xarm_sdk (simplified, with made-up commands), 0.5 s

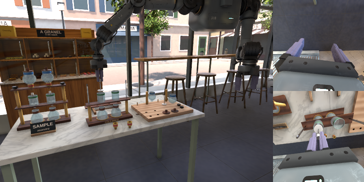R 88 -840 1003, 0 0 -100, -24 97 0, 12. L 389 -50 967, 0 0 -100, 0 100 0, 94. Base. Camera 1110 -818 1181, -95 20 -25, 21 98 -2
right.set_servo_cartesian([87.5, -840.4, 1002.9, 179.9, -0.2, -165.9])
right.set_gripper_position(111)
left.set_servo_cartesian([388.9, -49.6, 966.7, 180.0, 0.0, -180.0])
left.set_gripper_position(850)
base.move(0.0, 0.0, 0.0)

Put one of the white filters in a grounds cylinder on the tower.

right.set_servo_cartesian([87.4, -840.8, 995.1, 180.3, -0.2, -166.4])
right.set_gripper_position(73)
left.set_servo_cartesian([388.9, -50.0, 966.7, 180.0, 0.0, -180.0])
base.move(0.1, 0.0, 0.0)
